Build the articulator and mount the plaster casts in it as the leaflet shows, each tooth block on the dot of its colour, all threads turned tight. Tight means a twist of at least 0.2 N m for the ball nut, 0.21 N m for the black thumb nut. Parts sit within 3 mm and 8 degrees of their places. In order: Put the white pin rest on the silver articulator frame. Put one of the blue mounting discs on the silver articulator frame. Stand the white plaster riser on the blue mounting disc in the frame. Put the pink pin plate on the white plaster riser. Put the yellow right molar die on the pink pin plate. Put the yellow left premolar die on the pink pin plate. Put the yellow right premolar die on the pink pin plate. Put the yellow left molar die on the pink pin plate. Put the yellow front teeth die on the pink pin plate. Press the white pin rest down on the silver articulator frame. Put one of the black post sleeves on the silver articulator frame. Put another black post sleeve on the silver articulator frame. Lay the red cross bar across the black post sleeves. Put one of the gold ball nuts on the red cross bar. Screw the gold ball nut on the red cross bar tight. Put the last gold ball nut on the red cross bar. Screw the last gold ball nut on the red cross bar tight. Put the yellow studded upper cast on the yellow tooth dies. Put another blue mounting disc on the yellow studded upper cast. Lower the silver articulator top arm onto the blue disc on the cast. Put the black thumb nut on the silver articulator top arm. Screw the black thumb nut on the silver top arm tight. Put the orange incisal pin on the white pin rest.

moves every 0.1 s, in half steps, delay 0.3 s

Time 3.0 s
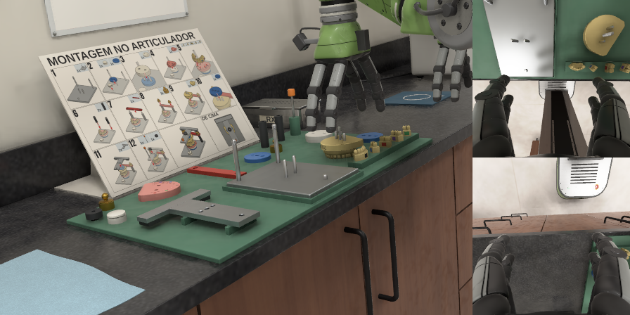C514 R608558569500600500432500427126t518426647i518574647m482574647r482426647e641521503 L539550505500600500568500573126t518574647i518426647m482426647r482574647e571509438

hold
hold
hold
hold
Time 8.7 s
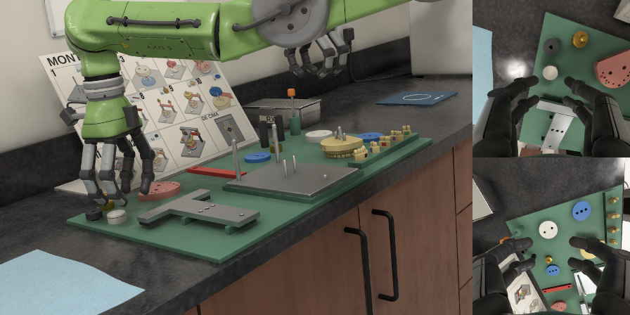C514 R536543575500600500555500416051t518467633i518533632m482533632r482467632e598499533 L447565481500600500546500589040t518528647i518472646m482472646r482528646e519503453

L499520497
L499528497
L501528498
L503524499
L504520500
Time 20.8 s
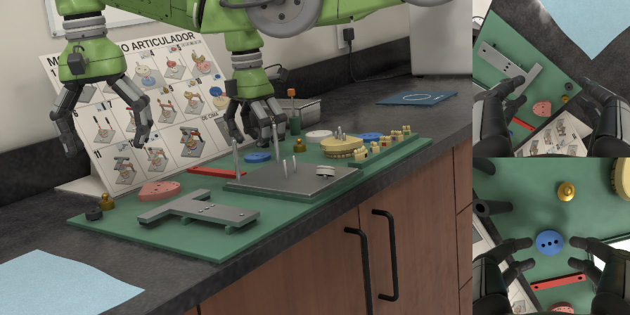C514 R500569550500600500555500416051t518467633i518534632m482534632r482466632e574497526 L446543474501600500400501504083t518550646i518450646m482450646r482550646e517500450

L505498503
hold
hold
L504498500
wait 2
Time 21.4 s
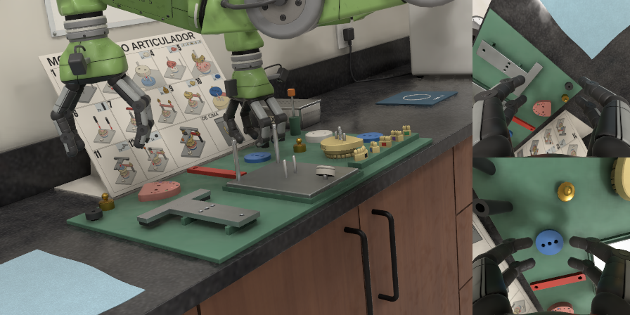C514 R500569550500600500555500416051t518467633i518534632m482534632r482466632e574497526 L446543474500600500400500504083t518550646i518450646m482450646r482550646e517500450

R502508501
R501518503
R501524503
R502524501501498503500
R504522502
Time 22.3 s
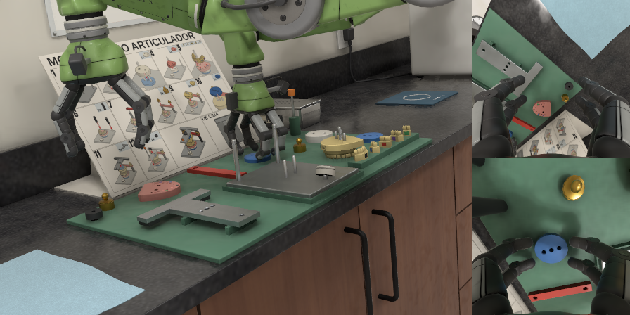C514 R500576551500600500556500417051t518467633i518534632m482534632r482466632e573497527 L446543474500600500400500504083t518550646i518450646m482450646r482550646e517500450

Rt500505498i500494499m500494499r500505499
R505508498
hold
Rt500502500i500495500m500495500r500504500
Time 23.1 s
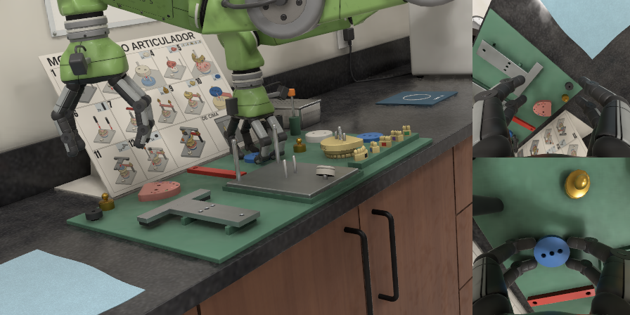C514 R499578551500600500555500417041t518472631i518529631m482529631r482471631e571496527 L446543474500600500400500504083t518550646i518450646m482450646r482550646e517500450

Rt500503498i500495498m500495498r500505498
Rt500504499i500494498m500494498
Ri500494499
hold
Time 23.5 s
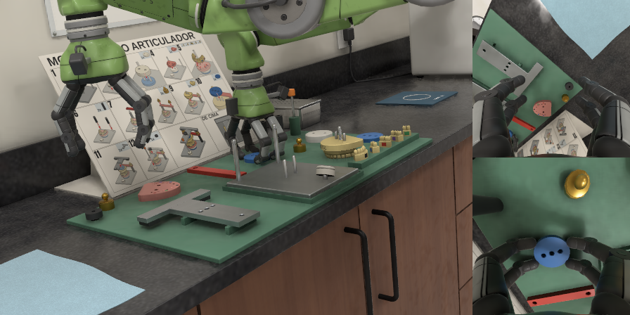C514 R499578551500600500556500417041t518472631i518529630m482529630r482473630e571496527 L446543474500600500400500504083t518550646i518450646m482450646r482550646e517500450

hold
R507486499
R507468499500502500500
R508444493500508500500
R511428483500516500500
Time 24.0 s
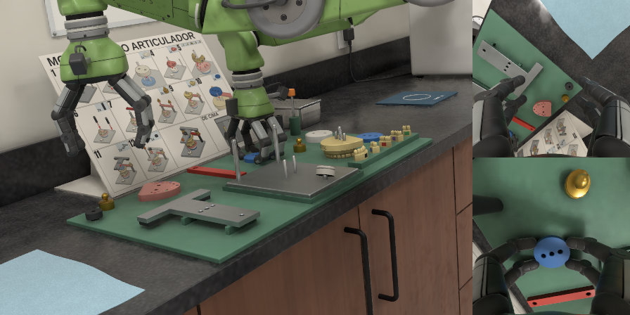C514 R500578551500600500556500417040t518472630i518529630m482528630r482473630e571496527 L446543474500600500400500504083t518550646i518450646m482450646r482550646e517500450

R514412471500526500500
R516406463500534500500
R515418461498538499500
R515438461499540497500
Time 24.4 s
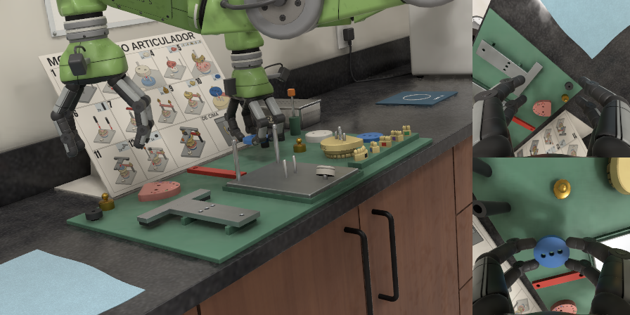C514 R500566548499600500549501413040t518472631i518528630m482528630r482473630e575498525 L446543474500600500400500504083t518550646i518450646m482450646r482550646e517500450

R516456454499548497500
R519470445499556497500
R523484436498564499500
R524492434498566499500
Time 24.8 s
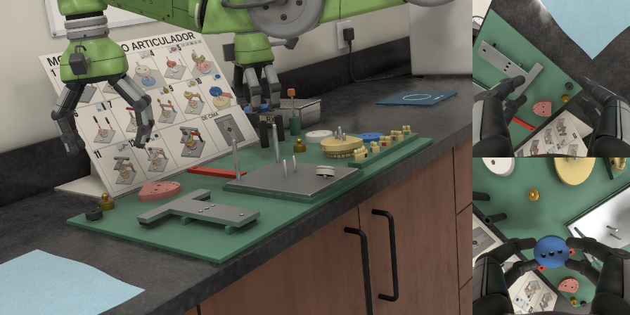C514 R503550540499600501522501403040t518472631i518528630m482528630r482473630e578497521 L446543474500600500400500504083t518550646i518450646m482450646r482550646e517500450

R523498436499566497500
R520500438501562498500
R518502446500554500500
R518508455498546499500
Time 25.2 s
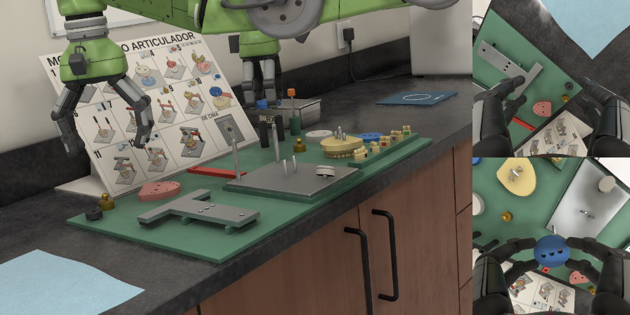C514 R507548527499600500477500403040t518472631i518528630m482528630r482473630e582501515 L446543474500600500400500504083t518550646i518450646m482450646r482550646e517500450

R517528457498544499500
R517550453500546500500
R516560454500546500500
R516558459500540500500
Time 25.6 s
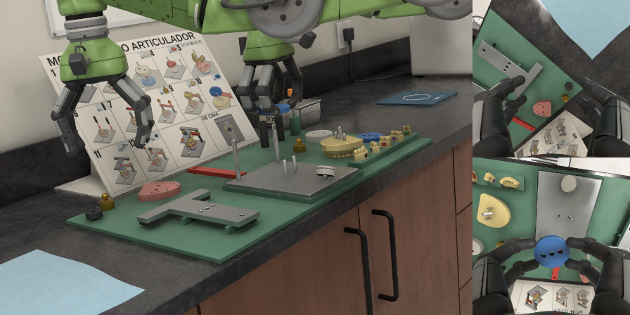C514 R510549516500600501442500419040t518472631i518528630m482528630r482473630e585506510 L446543474500600500400500504083t518550646i518450646m482450646r482550646e517500450

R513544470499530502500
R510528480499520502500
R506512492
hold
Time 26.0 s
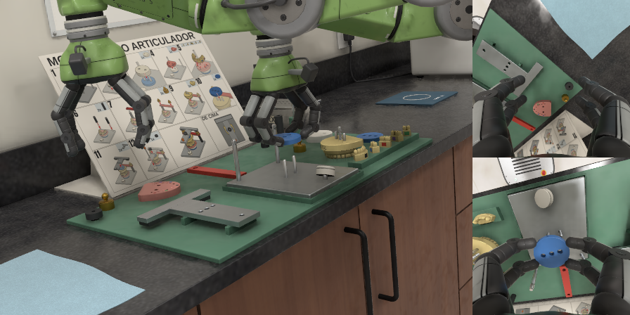C514 R513562506500600501418501442040t518472631i518528630m482528630r482473630e589515505 L446543474500600500400500504083t518550646i518450646m482450646r482550646e517500450

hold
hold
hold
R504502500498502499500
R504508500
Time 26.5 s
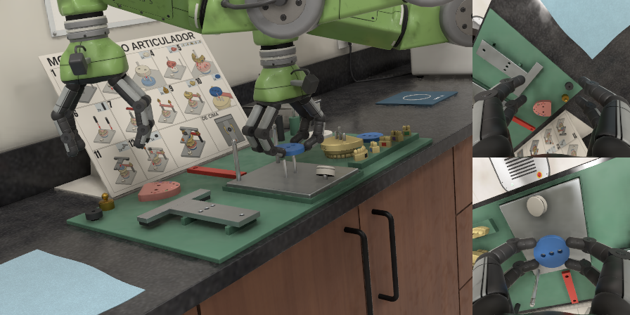C514 R513564505500600501416500445040t518472631i518528630m482528630r482473630e589516504 L446543474500600500400500504083t518550646i518450646m482450646r482550646e517500450

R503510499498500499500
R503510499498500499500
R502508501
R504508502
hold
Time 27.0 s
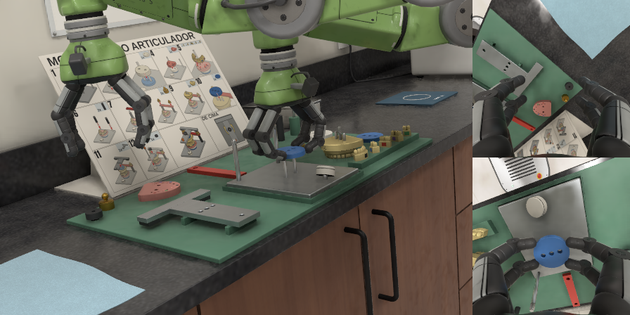C514 R513566505501600499416500446040t518472631i518528630m482528630r482473630e589517505 L446543474500600500400500504083t518550646i518450646m482450646r482550646e517500450

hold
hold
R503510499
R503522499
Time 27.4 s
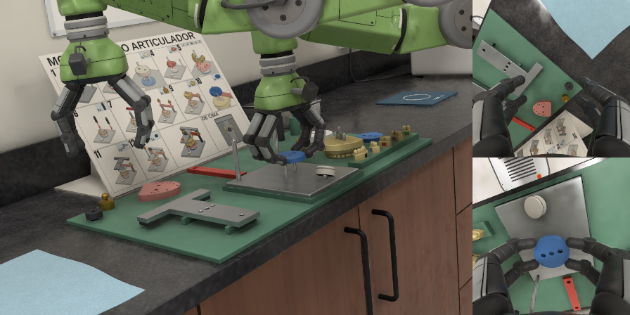C514 R513567505501600499416500446040t518472631i518528630m482528630r482473630e589517505 L446543474500600500400500504083t518550646i518450646m482450646r482550646e517500450

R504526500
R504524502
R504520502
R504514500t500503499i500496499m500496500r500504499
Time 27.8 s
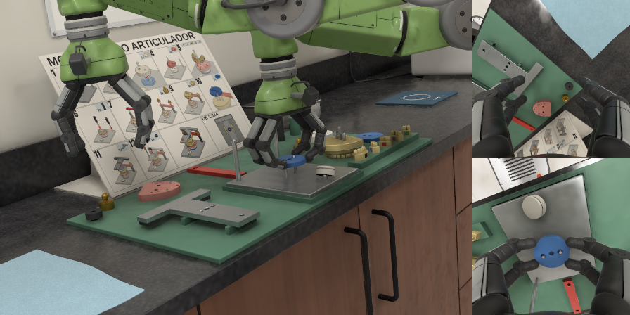C514 R513571505501600499416501446040t518472631i518528630m482528630r482473630e590518505 L446543474500600500400500504083t518550646i518450646m482450646r482550646e517500450

R504508500t500501500i500499500m500499500r500501500
Rt500499500i500501500m500501500r500499500
Rt500498500m500502500
Rt500497500i500502500m500502500r500498500
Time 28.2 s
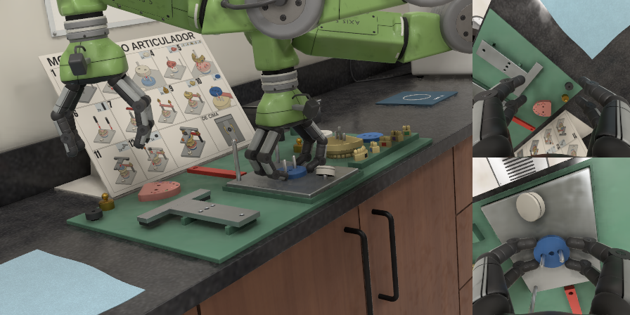C514 R513574505501600499416500446040t518472631i518528630m482528630r482473630e590519505 L446543474500600500400500504083t518550646i518450646m482450646r482550646e517500450

Rt500497500i500503501m500503501r500497500
Rt500497501i500504502m500504502r500496501
Rt500497501
Ri500504502m500504503r500497501
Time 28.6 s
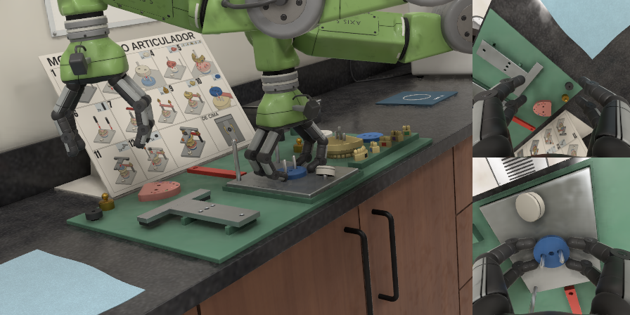C514 R513574505501600499416500446044t518470631i518530630m482530630r482471630e590519505 L446543474500600500400500504083t518550646i518450646m482450646r482550646e517500450

R504504500i500504502
Ri500504502m500504503r500498500
Ri500504502
Rm500505502
Rt500501500m500505502r500501500
hold
R504502500i500504502m500505503
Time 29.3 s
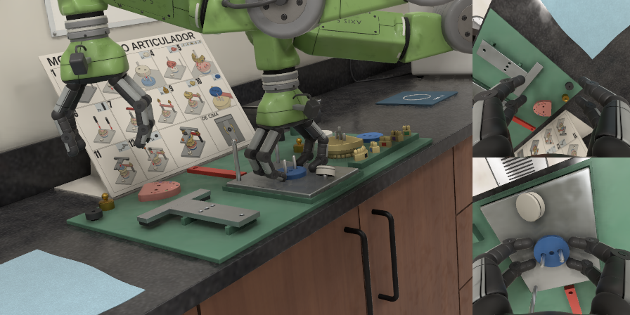C514 R513574505500600499416499446049t519467631i518532631m482531631r482467630e590519505 L446543474500600500400500504083t518550646i518450646m482450646r482550646e517500450

R504488500
R504472500m500505502
R503464499i500499499m500501500r500500501
R503466499i500497498m500497498
R504478500r500499501
Rt500499500m500497498
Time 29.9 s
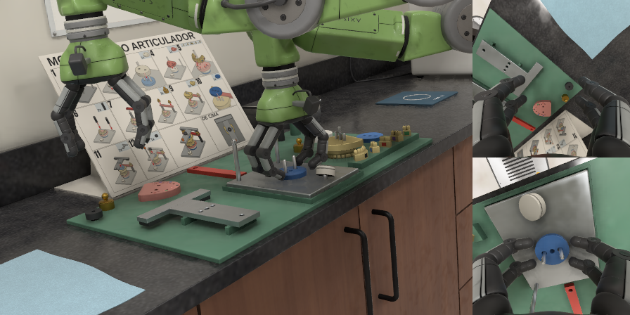C514 R513571505501600499416500446051t519468631i518536633m482536634r482468630e590518505 L446543474500600500400500504083t518550646i518450646m482450646r482550646e517500450

hold
hold
hold
Rt500495505i500505505m500505505r500495505
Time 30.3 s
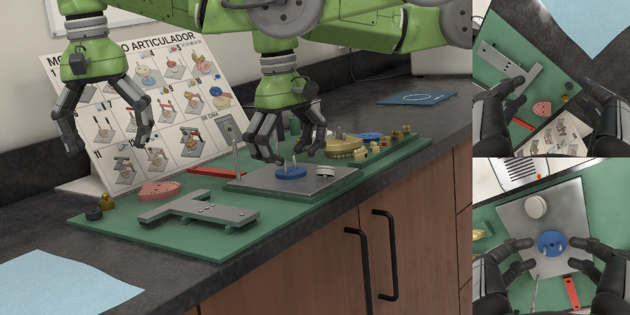C514 R513567505501600499416500446049t518468631i518533631m482532631r482468632e589517505 L446543474500600500400500504083t518550646i518450646m482450646r482550646e517500450

Rt500485512i500518513m500518513r500482513
Rt500470515i500532515m500532515r500468515
Rt500469511i500534510m500535510r500465510
Rt500477504r500477503
Rt500486499i500511500m500511500r500489499
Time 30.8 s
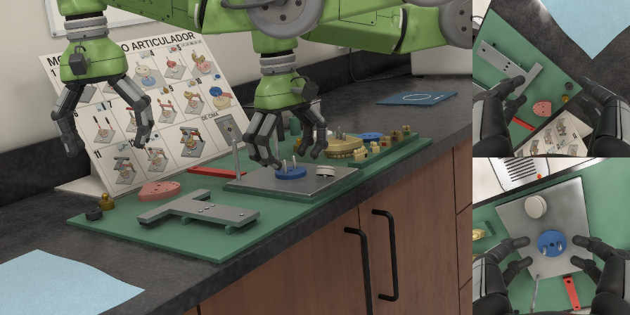C514 R513567505501600499416500446082t519452643i518550644m482550643r482450644e589517505 L446543474500600500400500504083t518550646i518450646m482450646r482550646e517500450

hold
Rt500497499r500499500
R504496502t500505500i500497500m500497500r500503500
R507486513500502500500t500513500i500491500m500491500r500509500
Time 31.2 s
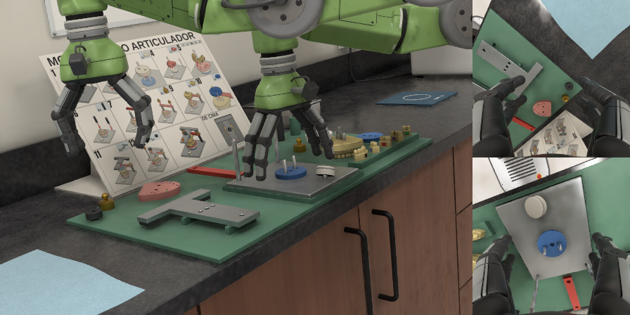C514 R513567505501600499416500446126t519427647i518574647m482574647r482426646e589517505 L446543474500600500400500504083t518550646i518450646m482450646r482550646e517500450

R511474528t500512500i500488500m500488500r500512500
R516456548500504500500t500509500i500489500m500489500r500511500
R521438564500506500500t500506500i500489500m500489500r500511500
R525428575500508500500t500505500i500489500m500489500r500511500
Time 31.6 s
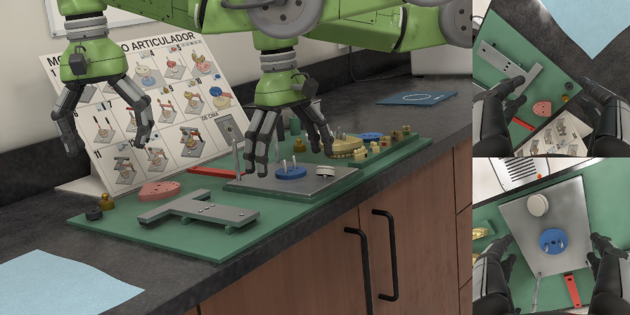C514 R514565507501600499415500447117t519435647i518568647m482568647r482432647e589517505 L446543474500600500400500504083t518550646i518450646m482450646r482550646e517500450

R526426578500508500500t500505500i500489500m500489500r500511500
R527428580501508498500t500505500i500489500m500489500r500511500
R526434578501508498500t500507500i500489500m500489500r500512500
R524454572501508498500t500508500i500490500m500491500r500505500
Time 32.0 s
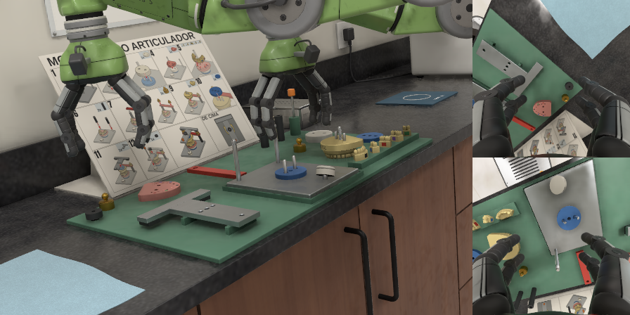C514 R518551523500600499413499451092t519444647i518553647m482552647r482448647e591512512 L446543474500600500400500504083t518550646i518450646m482450646r482550646e517500450

R521478569503508499500t500508500i500496500m500496500r500505500
R524510572503508499500t500508500i500497500m500497500r500503500
R528534583500508500500t500499500i500495500m500495500r500506500
R531550589500508500500t500511499i500477496m500477496r500522496
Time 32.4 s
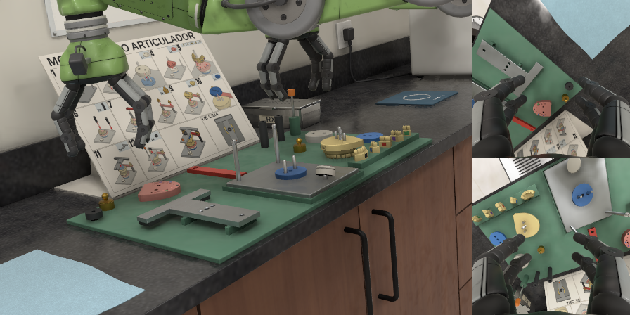C514 R522541536500600499410500456074t519452647i518542647m482542647r482457647e592506517 L446543474500600500400500504083t518550646i518450646m482450646r482550646e517500450

R530558591502508501500t500502500i500500499m500499500r500501500
R530560589502508501500t500508499i500494499m500494499r500506499
R529558586502510501500t500499500i500512501m500511501r500489501
R525550575502508501500t500499500
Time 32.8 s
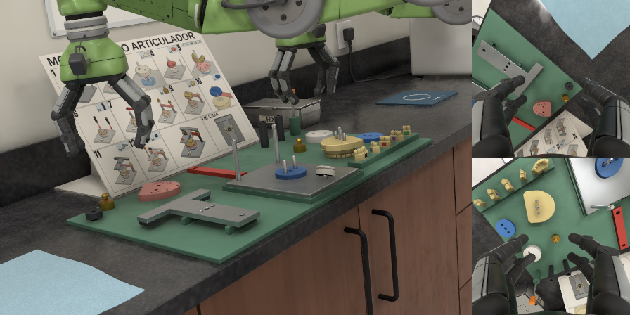C514 R528549554500600499408500461054t519460647i518530646m482530646r482469645e595509524 L446543474500600500400500504083t518550646i518450646m482450646r482550646e517500450

R521542562502506501500
R516530544
R512518526501504503500
R507508513
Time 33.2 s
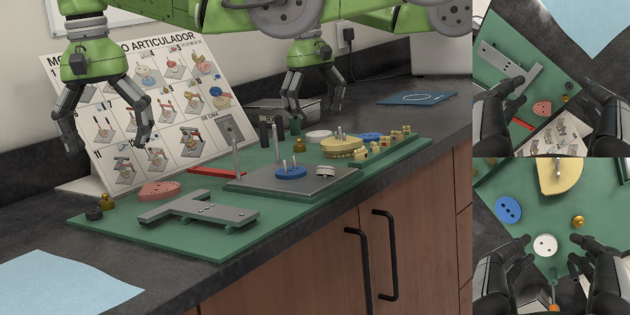C514 R533561571501600499406500466061t519461647i518538646m482538646r482462646e597515531 L446543474500600500400500504083t518550646i518450646m482450646r482550646e517500450

R504500504502500501500
hold
hold
hold
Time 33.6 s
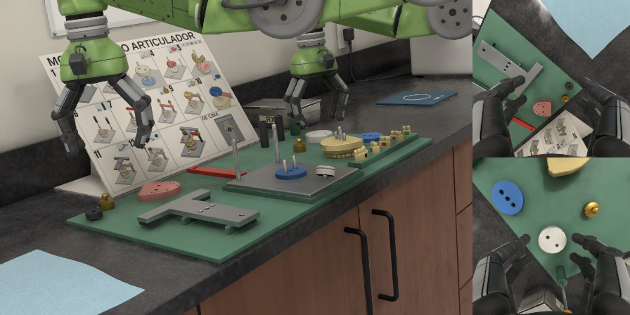C514 R534565576500600499405500468064t519460647i518540646m482539646r482460646e598516534 L446543474500600500400500504083t518550646i518450646m482450646r482550646e517500450

R500510500
R500522500
R500528500
R502528501
